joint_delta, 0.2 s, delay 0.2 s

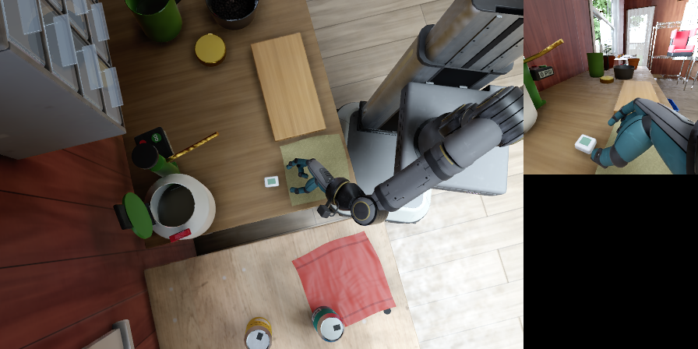R joints 46 6 0 124 109 -59 0, 220 -396 938, 19 -69 -69, -96 -27 0, 28, tips 12 11 104, 13 67 105, 5 37 62. Torso joints 457. Camera 364 -442 2000, -13 -3 -99, -13 99 -1

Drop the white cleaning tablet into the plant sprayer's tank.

R508550491470481519517499t500500500i500500500m500500500
